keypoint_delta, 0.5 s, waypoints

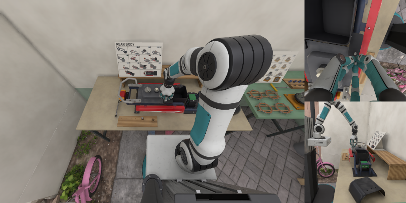R 109 672 470, 0 100 -1, -69 0 -72, 8, tips 0 -11 145, 12 -3 147, 7 10 146, -7 10 146, -11 -3 147. Base. Head 0 57. Camera 906, 0 84 54, 100 0 0

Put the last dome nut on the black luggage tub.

R499511499496499496507500508t500510494i483507490m492487491r509489491l515506491 B500500500
